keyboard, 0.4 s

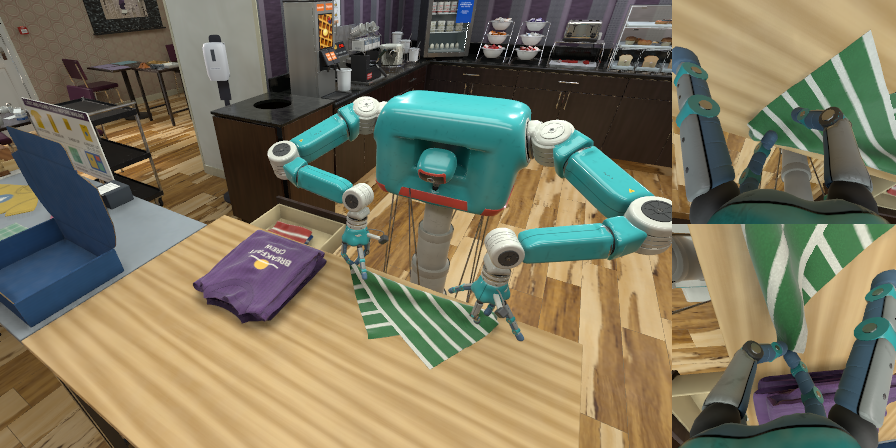R 42 694 840, -4 99 -11, -97 -6 -22, 0, tips 0 -4 121, 96 0 108, 0 9 122, -95 0 110. L 350 686 613, -1 100 1, -79 0 -61, 27, tips 0 20 123, 95 0 109, 0 -20 123, -96 0 108. Base. Camera 1590, -1 55 84, 100 2 0

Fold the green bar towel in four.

L> a50 f7 s22 q12
